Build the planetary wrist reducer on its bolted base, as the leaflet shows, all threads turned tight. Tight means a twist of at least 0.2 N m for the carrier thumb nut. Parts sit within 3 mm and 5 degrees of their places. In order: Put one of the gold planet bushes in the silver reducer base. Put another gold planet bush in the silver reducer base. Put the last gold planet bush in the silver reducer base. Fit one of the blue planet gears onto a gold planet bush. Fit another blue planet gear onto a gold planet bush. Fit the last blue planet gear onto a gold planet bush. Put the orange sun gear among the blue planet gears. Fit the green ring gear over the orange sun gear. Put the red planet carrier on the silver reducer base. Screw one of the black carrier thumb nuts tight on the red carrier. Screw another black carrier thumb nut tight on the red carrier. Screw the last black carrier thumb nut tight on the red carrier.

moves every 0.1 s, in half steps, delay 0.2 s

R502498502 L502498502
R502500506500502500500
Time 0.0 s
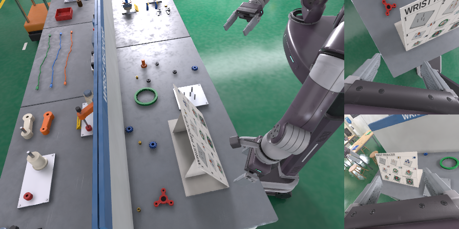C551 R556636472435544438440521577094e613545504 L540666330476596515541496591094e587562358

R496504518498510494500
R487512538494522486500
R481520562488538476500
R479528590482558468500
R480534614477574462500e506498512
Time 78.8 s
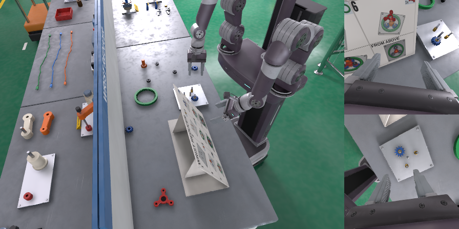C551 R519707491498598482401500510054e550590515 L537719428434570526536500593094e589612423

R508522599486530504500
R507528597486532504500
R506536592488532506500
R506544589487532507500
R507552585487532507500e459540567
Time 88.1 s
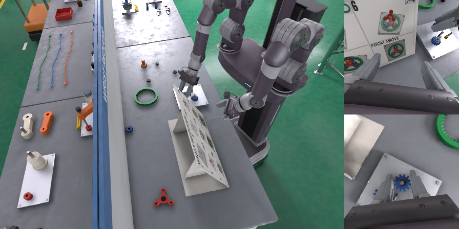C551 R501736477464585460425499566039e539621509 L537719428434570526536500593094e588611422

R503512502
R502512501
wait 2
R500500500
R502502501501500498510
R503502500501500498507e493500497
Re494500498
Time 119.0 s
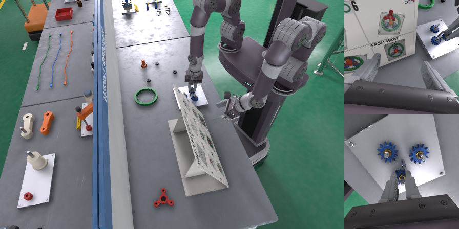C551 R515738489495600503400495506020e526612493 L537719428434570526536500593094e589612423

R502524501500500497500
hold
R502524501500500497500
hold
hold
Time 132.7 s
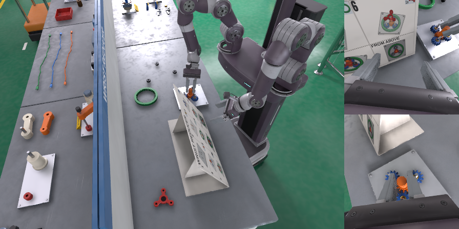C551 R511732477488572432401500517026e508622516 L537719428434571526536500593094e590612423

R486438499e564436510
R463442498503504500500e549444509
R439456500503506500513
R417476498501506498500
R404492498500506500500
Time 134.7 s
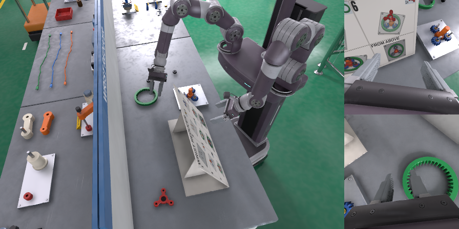C551 R461734477480576437405500530039e501627517 L537719428434570526536500593094e589612423

R499530504
R499522504
R500516503
R502508501
R503504500
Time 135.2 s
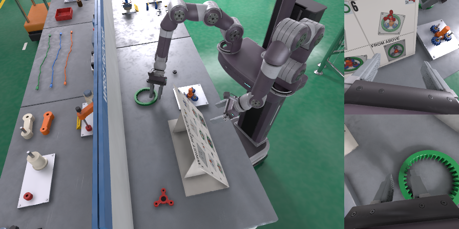C551 R460742478480576438405500531039e498633517 L537719428434571526536500593094e589612423

hold
hold
R500496500499500502460
hold
R502498501500500500500
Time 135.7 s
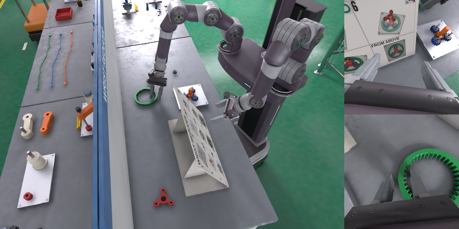C551 R460744478479576438405500531039e497635517 L537719428434571526536500593094e589612423

hold
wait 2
R503480500
R507458501500496500500
R523434500500490500500
R543422501500484500500
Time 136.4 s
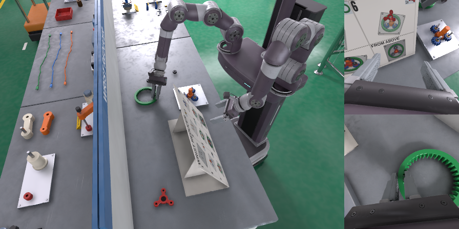C551 R460741478479576438405500531017e498633517 L537719428434571526536500593094e589612423

R568424501500478500500
R588436501500476500500
R600452503500478500500
R607466504500478500500
R613478503498476499500
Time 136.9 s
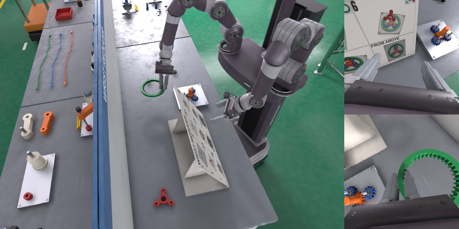C551 R476723478489576436401499515017e508617519 L537719428434571526536500593094e589612423

R617486504500476497500
R616494506501476498500
R616502506500476500500
R614514504498476499500e504504495
R606524505498478499500
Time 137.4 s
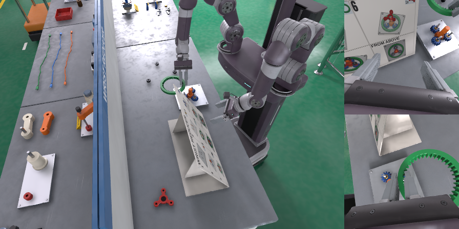C551 R506719479502576435400499495017e519608519 L537719428434571526536500593094e589612423

R583536505501482498500
R556544504501486498500
R529546502500490500500
R509542502
R502524501
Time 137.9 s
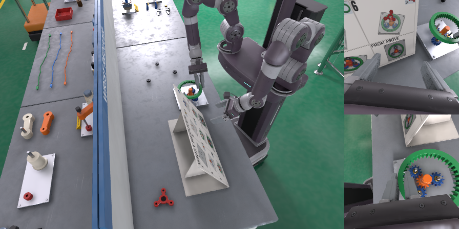C551 R527728480514576436402500479017e517614518 L537719428434570526536500593094e589612423

R502506501
hold
hold
R502500501
R500506500500502500500
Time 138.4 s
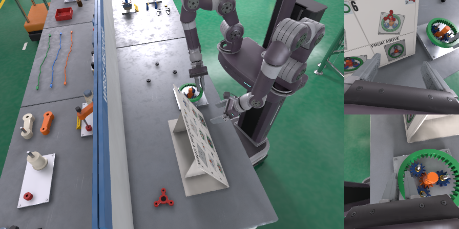C551 R527733480514576436402500478017e513620517 L537719428434570526536500593094e589612423

R500508500500504500500
R502508501
R502508501
R502510501
R502510501
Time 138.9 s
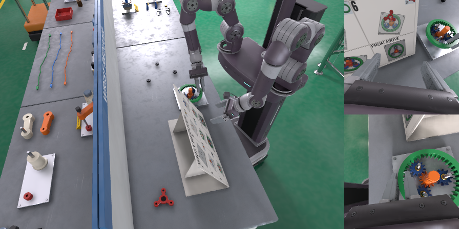C551 R527735480513576436402500480017e512622517 L537719428434571526536500593094e589612423

R500508500
R500508500
R502508501
R502510501
R502510501
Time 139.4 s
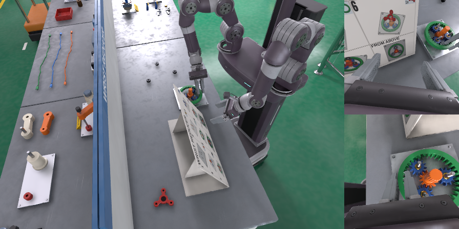C551 R527738480513576436402500480017e510625517 L537719428434571526536500593094e589612423

R502506501
R502498501
hold
hold
hold
hold
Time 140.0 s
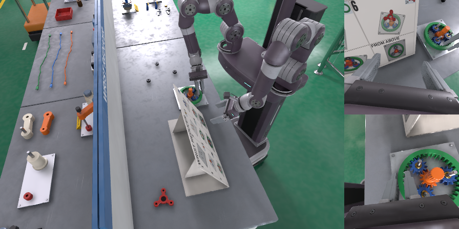C551 R527739481513576436402500480017e510627517 L537719428434571526536500593094e589612423

hold
R503500500500500500510
R502498501500500500507
hold
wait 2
R501498498
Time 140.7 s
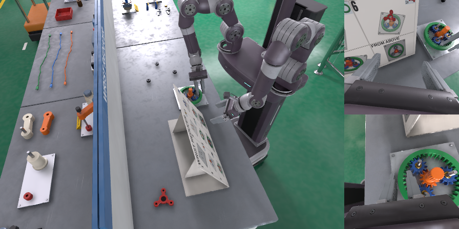C551 R527739481513576436402500480024e510627517 L537719428434570526536500593094e589612423

hold
hold
R504480501499492502500 L502486501
R511462499497482500500 L502472501
R524446496497474500500 L503458500
R537440489497468498500 L501450498
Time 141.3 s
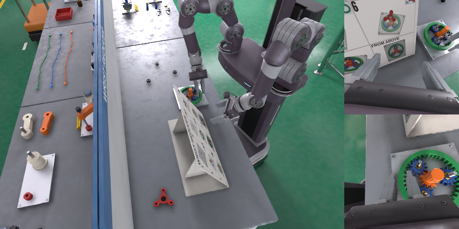C551 R527737480514575436402500478024e510625517 L537718428434571526536500593094e590611423

R549440483495464496500 L500454500
R559448478495464496500 L502466501
R567460474495464496500 L502480501
R571472475495464496500 L500492500500500500500
R563486479495470496500e516494477 Le480490484
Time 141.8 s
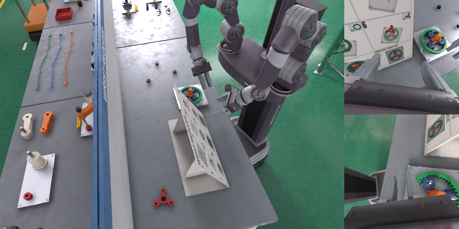C551 R537723477533573441413500452024e519611512 L537708428434571525536500593094e596603428

R549498483497476498500
R526502490498486499500
R511502499
hold
hold
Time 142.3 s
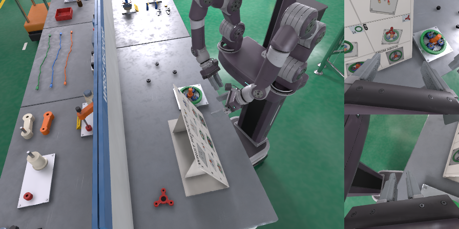C551 R551720472548571449427500432024e524609503 L537707428434571525536500593094e593601427

hold
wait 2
R500500500
hold
hold
R500498500
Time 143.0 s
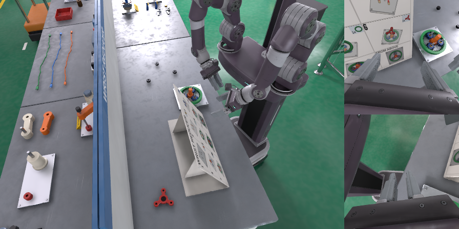C551 R551720472548571448427500432024e524610503 L537707428434571525536500593094e594601427

hold
B501502500
B503509500
L502500501 B505518500
B508528500
B511537501
B513545501
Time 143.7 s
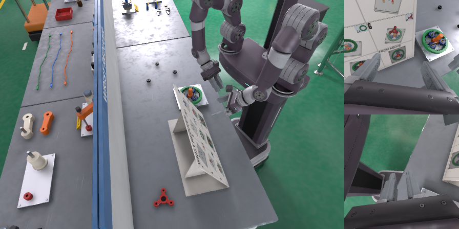C551 R552720467548571448427500432024e525610499 L538707424434571525536500593094e594601423

B515551500
B517557500
B519561501
B519564501
B520566501
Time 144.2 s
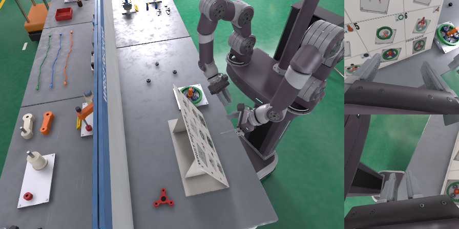C551 R559720440548571448427500432024e531610474 L545707396434571525536500593094e601601398

B520566501
B519565501
B518563500
B518559500
B516552501
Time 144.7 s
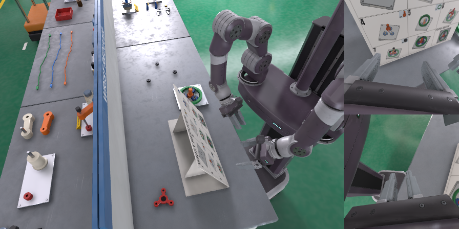C551 R568720404548571449427500432024e540610438 L554707360434571525535500594094e610601363

B514546501
B511538500
B509530500
B506521500
B503511500
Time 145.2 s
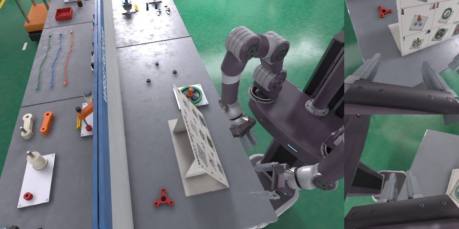C551 R574720378548571449427500431024e547610411 L561707334434571525535500594094e617601335

hold
hold
hold
L501498498
hold
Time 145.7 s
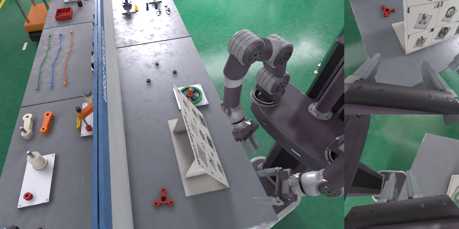C551 R575720375548571449427500431024e549610405 L562707331434571525535500594094e619601330

hold
hold
hold
L488488498
L471480492502502501500
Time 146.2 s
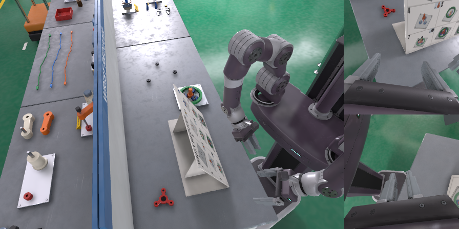C551 R575720374548571449427500431024e549610405 L562707330434571525535500594094e619601329

L444482483500502503500
L421490477500502503500
L406496476502504504500
L399502475502504504500
L398508477501504506500
